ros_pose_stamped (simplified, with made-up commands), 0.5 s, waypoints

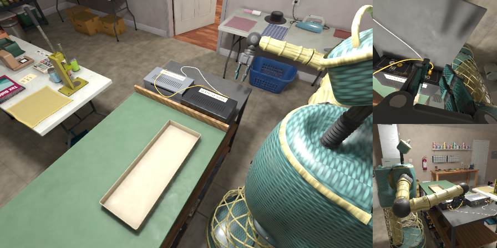R 519 -549 141, -5 48 -88, -100 -9 0, 35. Base. Camera 191 474 919, 37 -51 -78, -80 -59 0
pose: {position: {x: 0.5190, y: -0.5493, z: 0.1407}, orientation: {x: -0.714, y: 0.654, z: 0.185, w: 0.167}}
gripper: {position: 0.0352}
base: {forward: 0.0000, left: 0.0000, turn_left: 0.000}

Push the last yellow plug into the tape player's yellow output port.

pose: {position: {x: 0.5197, y: -0.5457, z: 0.1413}, orientation: {x: -0.714, y: 0.654, z: 0.185, w: 0.167}}
